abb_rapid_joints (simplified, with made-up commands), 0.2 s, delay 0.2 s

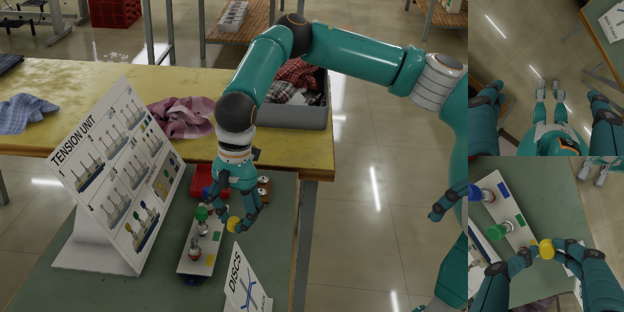R joints 122 81 -98 91 105 -79 -78, 555 -341 126, 1 -1 -100, -35 94 -1, 19, tips 0 -18 145, 12 17 146, -12 18 146. L joints 133 56 -71 103 -65 100 -9, 435 63 284, 0 0 -100, 0 -100 0, 126, tips 0 75 145, 12 -74 147, -12 -74 147. Torso joints 381. Camera 1033 243 734, -54 -66 -52, -77 63 0
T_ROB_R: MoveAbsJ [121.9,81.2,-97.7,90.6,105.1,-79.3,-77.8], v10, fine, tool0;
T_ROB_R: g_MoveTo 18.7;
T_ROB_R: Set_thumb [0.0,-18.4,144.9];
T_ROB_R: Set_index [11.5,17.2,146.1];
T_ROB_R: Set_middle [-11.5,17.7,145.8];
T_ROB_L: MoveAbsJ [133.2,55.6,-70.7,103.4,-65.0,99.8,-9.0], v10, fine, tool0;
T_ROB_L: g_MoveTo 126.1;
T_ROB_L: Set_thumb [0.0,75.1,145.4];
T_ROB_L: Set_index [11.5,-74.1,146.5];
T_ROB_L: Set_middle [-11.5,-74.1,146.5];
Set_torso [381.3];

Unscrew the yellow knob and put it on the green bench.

T_ROB_R: MoveAbsJ [121.9,82.2,-102.6,98.7,103.8,-72.8,-22.5], v200, fine, tool0;
T_ROB_R: g_MoveTo 4.1;
T_ROB_R: Set_thumb [0.0,-4.3,139.6];
T_ROB_R: Set_index [11.5,6.4,142.0];
T_ROB_R: Set_middle [-11.5,6.8,142.0];
T_ROB_L: MoveAbsJ [133.0,55.5,-70.8,103.5,-65.1,99.6,-9.1], v10, fine, tool0;
Set_torso [382.2];
